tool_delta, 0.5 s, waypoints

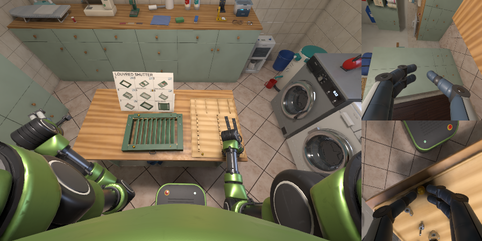R 315 905 260, -5 100 0, -92 -4 39, 19, tips 0 -19 145, 12 18 147, -12 18 147. L -582 509 303, -71 26 66, 16 96 -21, 20, tips 0 19 146, 12 -18 147, -12 -18 147. Base. Camera 931, 0 87 49, 100 0 0

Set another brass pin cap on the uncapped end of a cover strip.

R499500505500500500492t500504501i500495500m500495500 L500500500500500500499t500500500i500500500m500500500 B500500500
